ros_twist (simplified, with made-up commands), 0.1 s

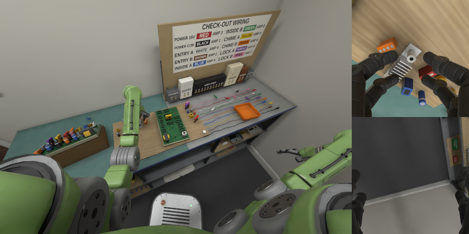R 319 -542 126, 0 0 -100, 98 20 0, 126, tips 18 -74 147, 18 74 147, -18 74 147, -18 -74 147. L 554 293 79, 6 13 -99, -92 38 0, 32, tips 18 24 146, 18 -24 147, -18 -24 146, -18 24 147. Base. Camera 108 6 717, 61 5 -79, 9 -100 0

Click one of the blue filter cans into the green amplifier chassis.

right_twist: {linear: {x: 0.000, y: 0.003, z: 0.002}, angular: {x: 0.00, y: 0.00, z: 0.00}}
right_gripper: {position: 0.126}
right_thumb: {thumb_x: 0.000, thumb_y: 0.000, thumb_z: 0.000}
right_index: {index_x: 0.000, index_y: 0.000, index_z: 0.000}
right_middle: {middle_x: 0.000, middle_y: 0.000, middle_z: 0.000}
right_ring: {ring_x: 0.000, ring_y: 0.000, ring_z: 0.000}
left_twist: {linear: {x: 0.037, y: 0.267, z: -0.022}, angular: {x: -0.07, y: 0.01, z: 0.70}}
left_gripper: {position: 0.032}
left_thumb: {thumb_x: 0.000, thumb_y: 0.000, thumb_z: 0.000}
left_index: {index_x: 0.000, index_y: 0.000, index_z: 0.000}
left_middle: {middle_x: 0.000, middle_y: 0.000, middle_z: 0.000}
left_ring: {ring_x: 0.000, ring_y: 0.000, ring_z: 0.000}
cmd_vel: {linear: {x: 0.000, y: 0.000}, angular: {z: 0.00}}
